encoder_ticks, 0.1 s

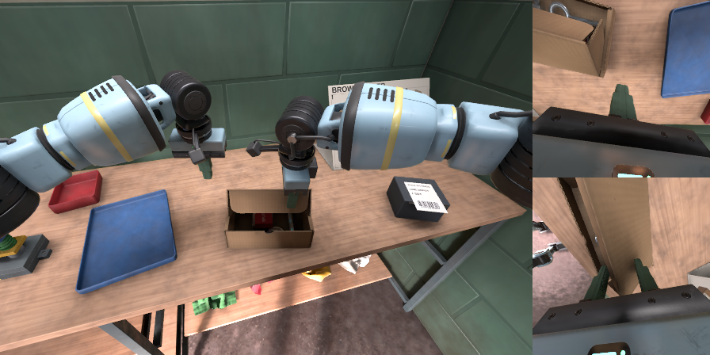R joints 120 17 -101 85 -90 78 -23, 561 -58 147, 18 0 -98, 98 1 18, 45. L joints 109 24 -79 75 79 -94 51, 609 147 173, 14 1 -99, -2 100 0, 0. Torso joints 453. Base. Head 0 40. Camera 170 0 528, 77 0 -64, 0 -100 0
3415,2246,897,3013,1020,2941,1786,45,3284,2324,1147,2906,2945,979,2627,0,453,0,0,2048,2049,2503

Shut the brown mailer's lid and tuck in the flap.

3424,2260,867,3075,985,2905,1842,45,3288,2324,1149,2906,2946,977,2627,0,451,0,0,2048,2050,2503
